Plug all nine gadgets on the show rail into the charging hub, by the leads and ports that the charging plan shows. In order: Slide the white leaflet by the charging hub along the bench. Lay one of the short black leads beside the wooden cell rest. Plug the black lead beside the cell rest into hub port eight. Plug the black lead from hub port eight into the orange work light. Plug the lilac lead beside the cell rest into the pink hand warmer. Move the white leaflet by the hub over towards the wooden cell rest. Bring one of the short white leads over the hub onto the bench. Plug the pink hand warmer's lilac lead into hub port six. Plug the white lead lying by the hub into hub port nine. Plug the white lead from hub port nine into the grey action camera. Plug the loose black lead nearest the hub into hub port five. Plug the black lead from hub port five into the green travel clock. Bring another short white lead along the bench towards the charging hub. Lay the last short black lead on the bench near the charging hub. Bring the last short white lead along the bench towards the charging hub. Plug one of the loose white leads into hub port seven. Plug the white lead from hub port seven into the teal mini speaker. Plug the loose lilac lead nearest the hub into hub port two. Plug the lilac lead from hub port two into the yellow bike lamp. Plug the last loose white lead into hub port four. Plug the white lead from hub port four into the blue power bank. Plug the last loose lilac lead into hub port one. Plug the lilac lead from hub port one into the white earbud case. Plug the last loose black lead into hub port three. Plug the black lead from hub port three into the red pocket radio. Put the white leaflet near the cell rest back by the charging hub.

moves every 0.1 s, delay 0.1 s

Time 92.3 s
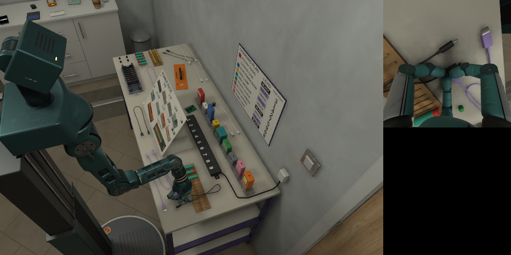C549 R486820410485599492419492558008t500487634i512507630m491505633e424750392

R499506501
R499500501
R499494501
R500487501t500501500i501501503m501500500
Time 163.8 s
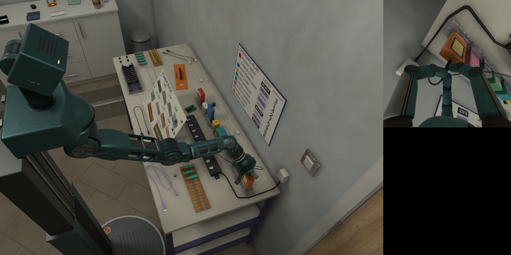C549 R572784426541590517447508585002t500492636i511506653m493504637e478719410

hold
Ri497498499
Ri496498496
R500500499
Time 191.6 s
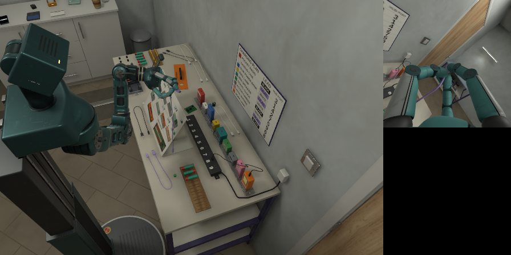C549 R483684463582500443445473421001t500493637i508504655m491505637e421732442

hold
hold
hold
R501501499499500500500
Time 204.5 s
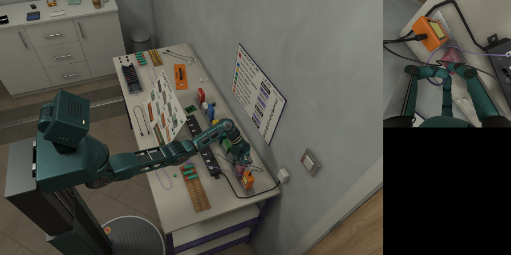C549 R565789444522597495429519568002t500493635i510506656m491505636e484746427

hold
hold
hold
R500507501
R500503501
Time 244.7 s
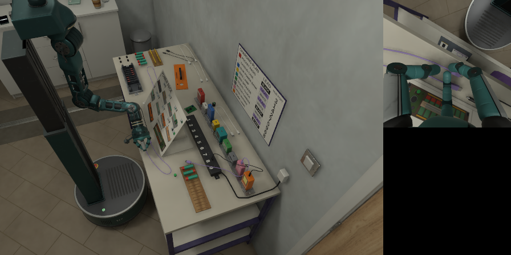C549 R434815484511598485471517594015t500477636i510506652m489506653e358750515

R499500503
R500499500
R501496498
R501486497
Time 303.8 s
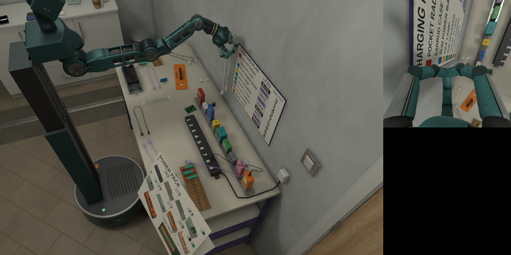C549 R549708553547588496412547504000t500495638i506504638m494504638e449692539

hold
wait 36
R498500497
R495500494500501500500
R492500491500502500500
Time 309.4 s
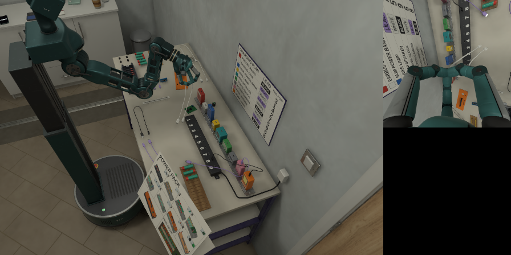C549 R499721512544590493417543535000t500495638i506504638m494504638e438740520

R467529472502506501500
R470529476501504502500
R474528479500504502500
R478525483
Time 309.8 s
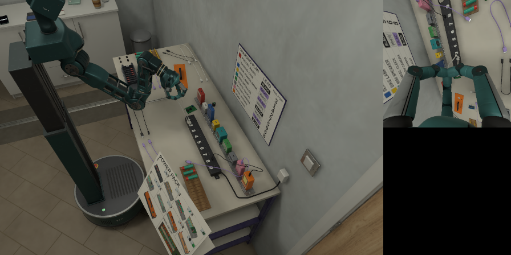C549 R485734500542590492420541543000t500495638i506504638m494504638e428752513

R482523487499502501500
R486520491
R491518494499501501500
R496514498499500501500
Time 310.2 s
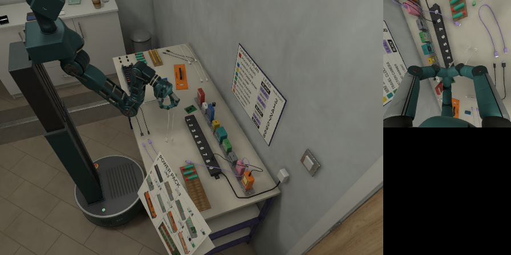C549 R477744494541591490420541545000t500495638i506504638m494504638e418761510

R500512501498500501500
R502510502498499501500
R502509503498499501500
R503507504
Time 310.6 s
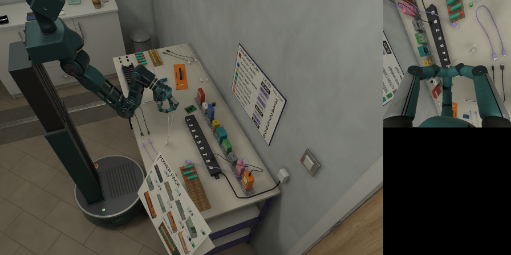C549 R476749494540591488420541544000t500495638i506504638m494504638e413764511

R503507504499499501500
R503506504498499501500
R503506504
R502508506499499501500
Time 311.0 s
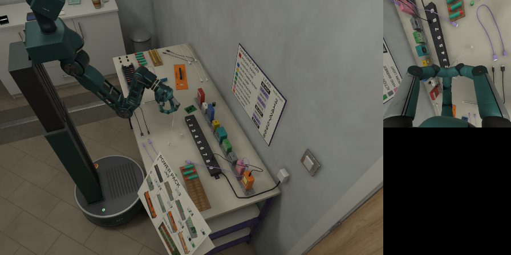C549 R478752495539591487419540542000t500495638i506504638m494504638e411765512

R501510508499498501500
R500513511498498501500
R498515513499498502500
R496518515499497502500
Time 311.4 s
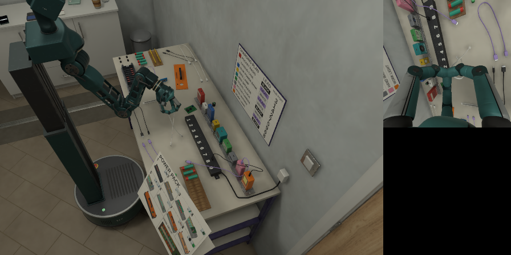C549 R478756499538592486417540539000t500495638i506503638m494504638e408767514

R496520517499497502500
R494523520500497502500
R493525522500496502500
R491527524500495503500
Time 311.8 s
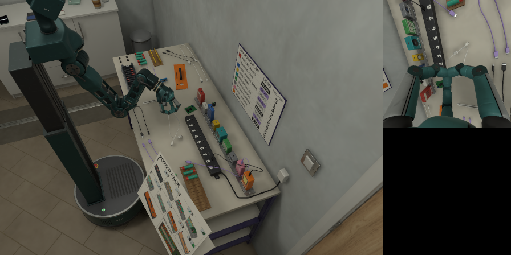C549 R476764506535593486414538535000t500495638i506503638m494504638e402771517

R489529527500495503500
R489529527501496503500
R489530527501496503500
R490529527501496503500
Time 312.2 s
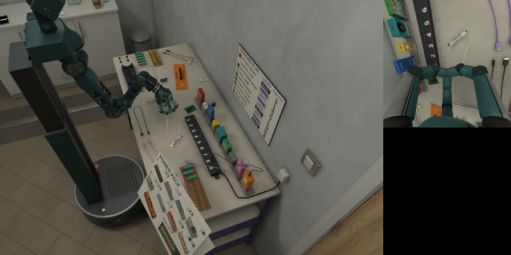C549 R472776516532594488411534530000t500495638i506503638m494504638e391774519

R490529528501496503500
R490529528501495503500
R490528527501495502500
R491527527501496502500
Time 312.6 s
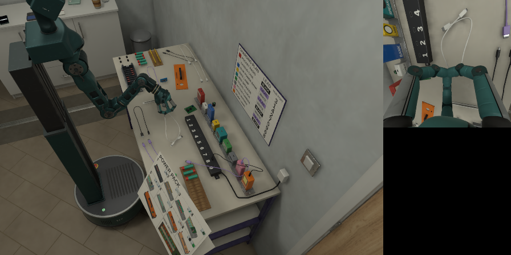C549 R468789528529595491408530524000t500495638i506503638m494503638e383776520

R491528527501496503500
R492527527501495503500t500502497i496498497m504498497
R492527527501495503500t500501497i497498497m503498497
R492525525501496503500i497498496
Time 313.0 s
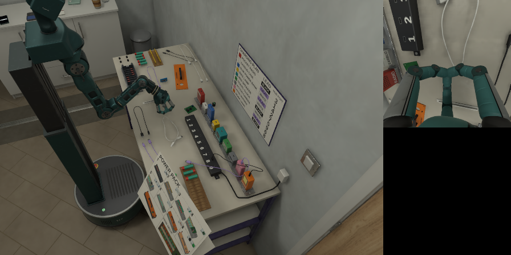C549 R464800540526596494405526519000t500495638i506503638m494503638e379777520

R493522523501497502500t500505494i493496493m507496493
R494519520501497502500t500504496i495497496m505497496
R494517517501497502500t500503497i496498497m504498497
R495514514501497501500
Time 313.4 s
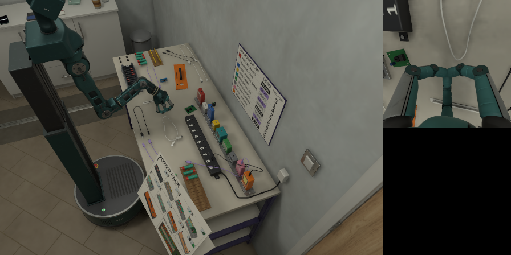C549 R461810549522597495404523514000t500493637i506504637m494504637e377777521

R496511511501498501500
R497506506
R499502502t500503497
Ri497498497
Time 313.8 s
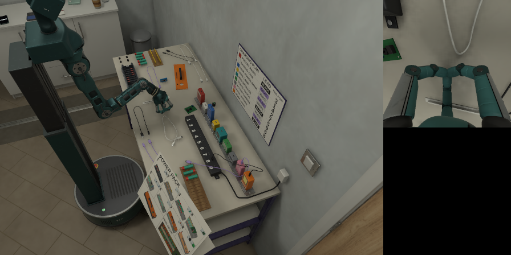C549 R459814554521598497403521512000t500493637i507504637m493504637e377777522

R500500500m503498497
Rt500502498m503498498
hold
Rt500500498i499499498m501499498
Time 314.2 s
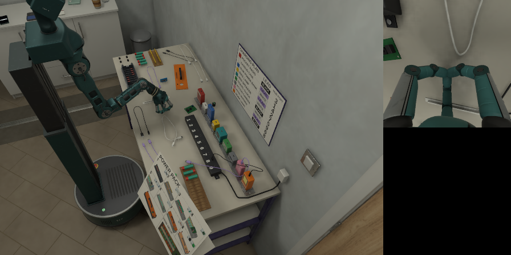C549 R459815554521598497403521512000t500492637i507504637m493504636e377777522

Rt500494499i504503499m495503499
Rt500489500i509505500m490506500
Rt500489501i510506501m490506501
Rt500494500i507504501m493504501
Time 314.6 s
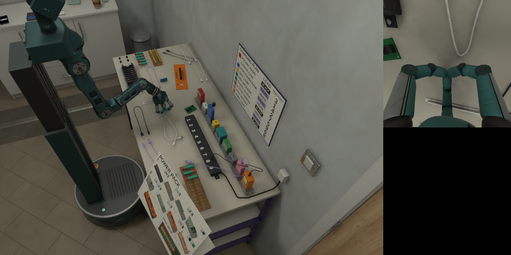C549 R459815554521598497403521512008t500487636i510506636m490506635e377777521

Ri503502500m498501500
hold
Rt500501500i499500500
R500499500
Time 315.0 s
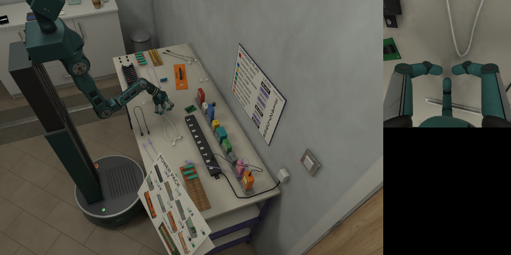C549 R459815554521598497403521512022t500481636i517510637m483510636e377777521

R500497500
R499494500m501499500
R498490500
R496483501t500501500i499499500
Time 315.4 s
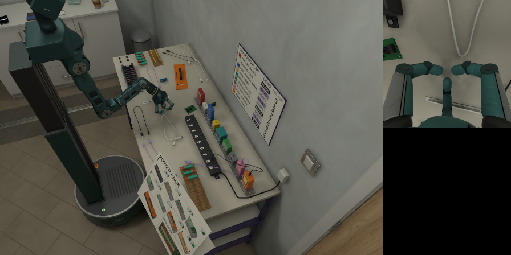C549 R459813554521598497403521512020t500482636i516509637m484509636e377777522

R495475501
R495476501
R496482500
R498491500
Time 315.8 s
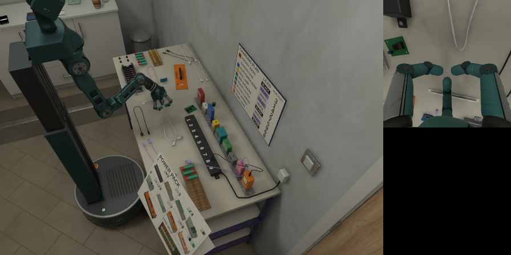C549 R457805554521598497403521512019t500483636i515509637m485509636e378777522

R499497500
hold
hold
R500500500
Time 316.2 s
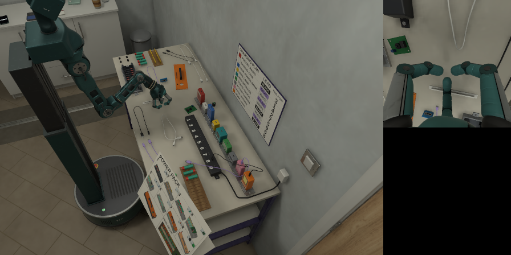C549 R456802554521598497403521512018t500483636i515509637m485509636e378777523

hold
hold
hold
hold
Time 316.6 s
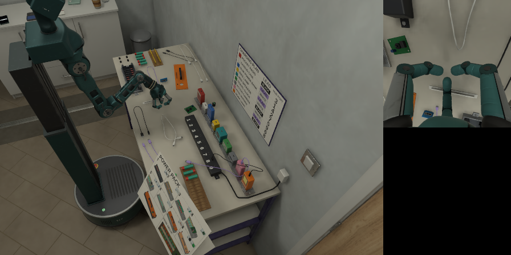C549 R456802554521598497403521512018t500483636i515509637m485509636e378777523

hold
hold
hold
hold
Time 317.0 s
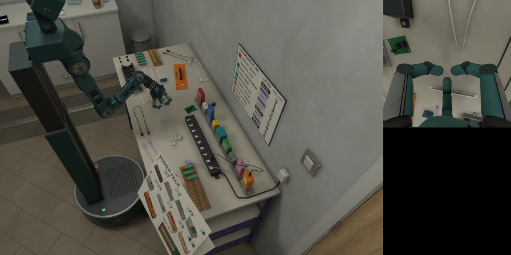C549 R456802554521598497403521512018t500483636i515509637m485509636e378777523

hold
hold
hold
hold
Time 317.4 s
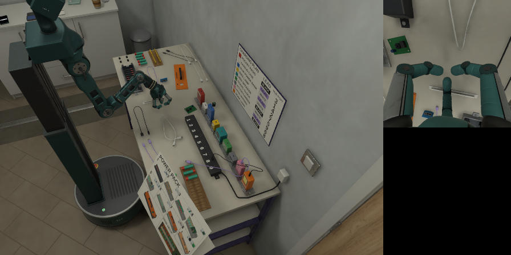C549 R456802554521598497403521512018t500483636i515509637m485509636e378777523

hold
hold
hold
hold
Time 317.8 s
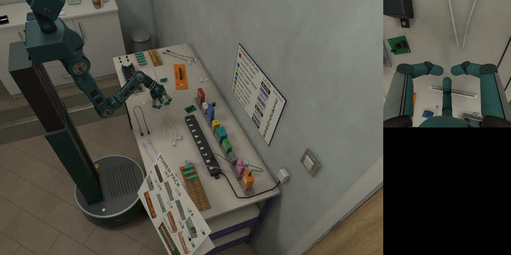C549 R456802554521598497403521512018t500483636i515509637m485509636e378777523

hold
hold
hold
hold
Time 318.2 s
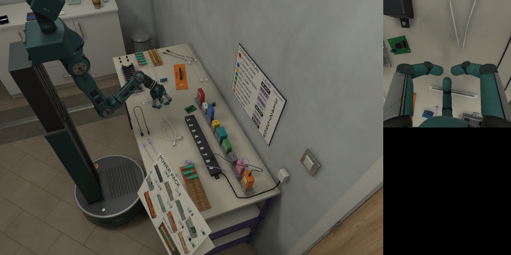C549 R456802554521598497403521512018t500483636i515509637m485509636e378777523

hold
hold
hold
hold
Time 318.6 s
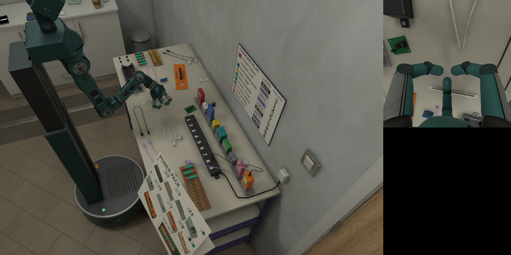C549 R456802554521598497403521512018t500483636i515509637m485509636e378777523

hold
hold
hold
hold
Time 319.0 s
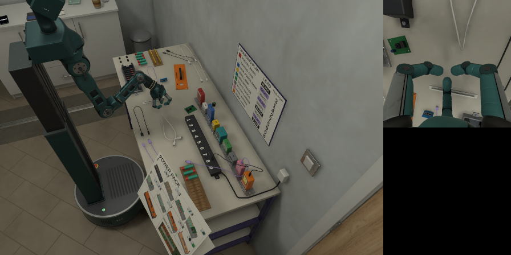C549 R456802554521598497403521512018t500483636i515509637m485509636e378777523

hold
hold
hold
hold
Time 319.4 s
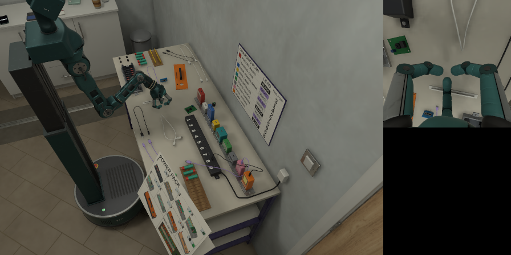C549 R456802554521598497403521512018t500483636i515509637m485509636e378777523

hold
hold
hold
hold
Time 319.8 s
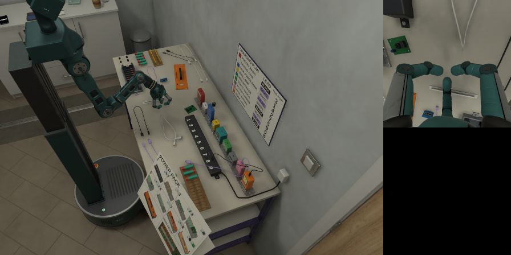C549 R456802554521598497403521512018t500483636i515509637m485509636e378777523

hold
hold
hold
hold
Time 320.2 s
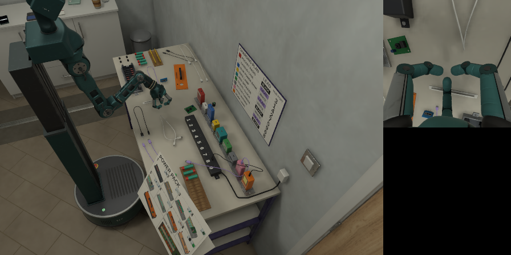C549 R456802554521598497403521512018t500483636i515509637m485509636e378777523

hold
hold
hold
hold
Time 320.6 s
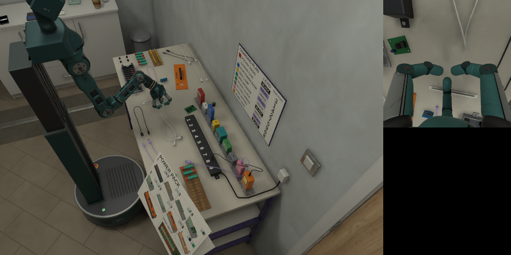C549 R456802554521598497403521512018t500483636i515509637m485509636e378777523

hold
hold
hold
hold
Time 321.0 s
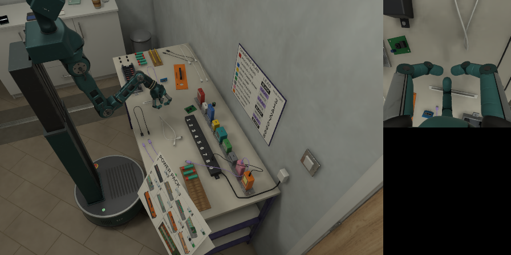C549 R456802554521598497403521512018t500483636i515509637m485509636e378777523

hold
hold
hold
hold
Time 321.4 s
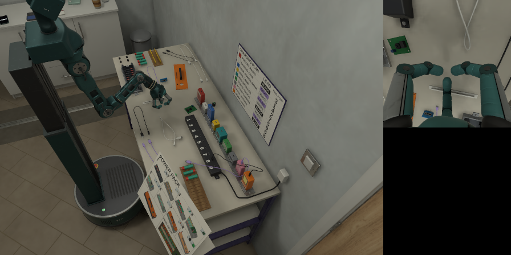C549 R456802554521598497403521512018t500483636i515509637m485509636e378777523

hold
hold
hold
hold
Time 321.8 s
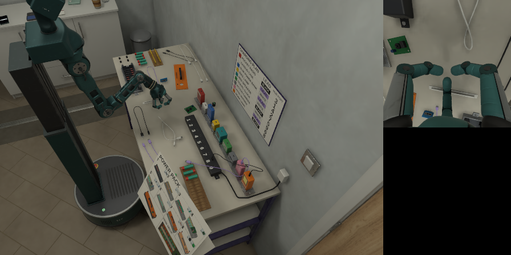C549 R456802554521598497403521512018t500483636i515509637m485509636e378777523

hold
hold
hold
hold
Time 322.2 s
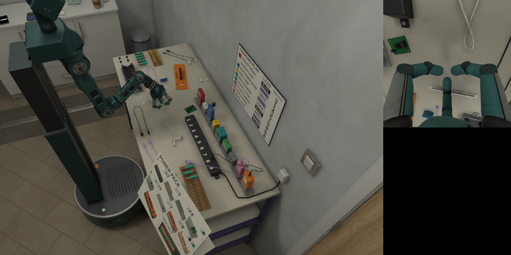C549 R456802554521598497403521512018t500483636i515509637m485509636e378777523

hold
hold
hold
hold
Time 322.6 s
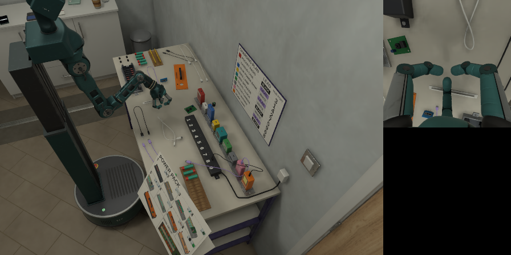C549 R456802554521598497403521512018t500483636i515509637m485509636e378777523

hold
R509496496500503501500t500503500i497499500m502499500
R520492490501506501500t500502499i497498498m502499499
R532487484502510502500t500506496i491495494m508495495
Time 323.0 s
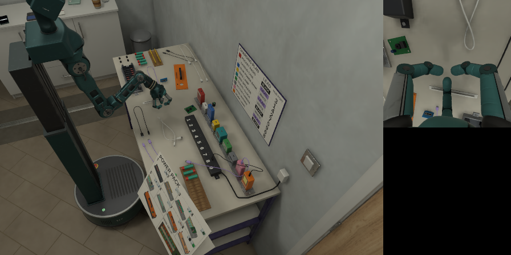C549 R457802554520598497403521513017t500483636i515508637m485509636e379777524

R539485479503513502500t500500499i499499500m501500500
R543482476503514503500t500503498i495497497m505497497
R542480474504513503500t500499503i503502503m498501503
R541478474504513502500t500500501i499499500m502499500
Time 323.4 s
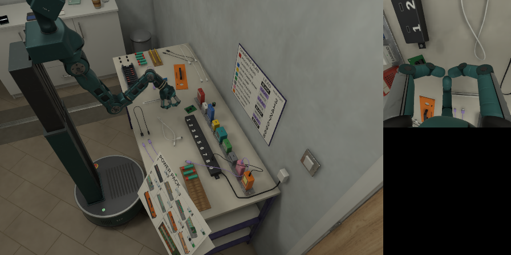C549 R472796546517599498406516530008t500486634i510506634m489506634e393773527

R539478472504513502500t500499502i504502503m498501503
R538478472504513502500t500499501
R537477471504512502500
R537476471504512502500
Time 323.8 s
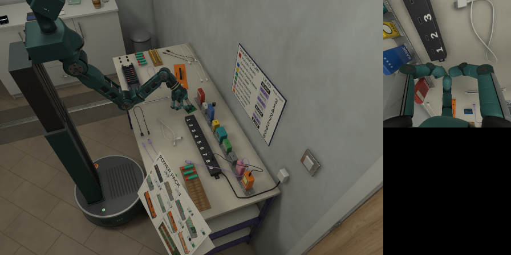C549 R489787534513599501413510548010t500486636i511507636m489506636e411765527

R535475470505512503500
R534474469505512502500
R532473468505511502500
R530472468505511501500
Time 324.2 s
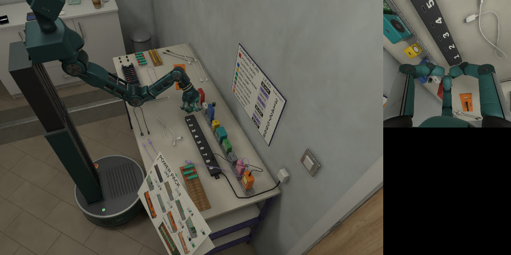C549 R504777522509599506422503563012t500486636i512507637m488507637e427752522

R528472467505511501500
R524474471505510501500
R520477475504509500500
R515482481503507500500
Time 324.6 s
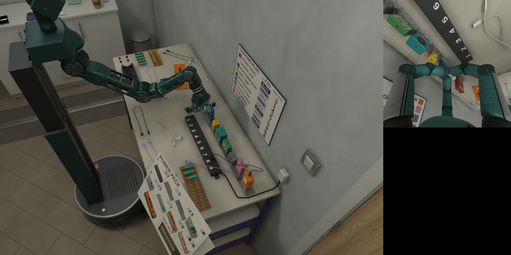C549 R515766509508599513433496574012t500486636i512507637m488507637e440737515

R510487487502504500500
R504493493501502500500
hold
R500500500
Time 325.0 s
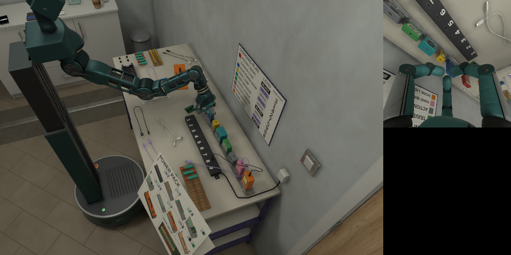C549 R520760503508598516438493578012t500486636i512507637m488507637e444729511

hold
hold
hold
B500500502
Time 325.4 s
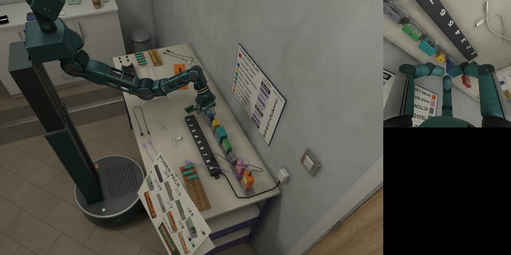C549 R520760503509598515438493578012t500486636i512507637m488507637e444729511

B499500507
B498500515
B497500523
B497500531
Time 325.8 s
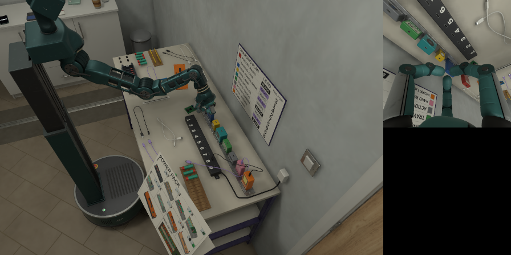C549 R520760506508598516437493577012t500486636i512507637m488507637e443729512

R500500502 B496500537
R500500502 B495500543
B494500550
B494500556
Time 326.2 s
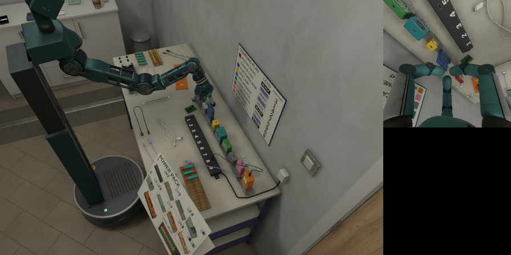C549 R517760523507598516429493570012t500486636i512507637m488507637e441729522

B494500562
B493499566
R500500501 B492499571
B491499575
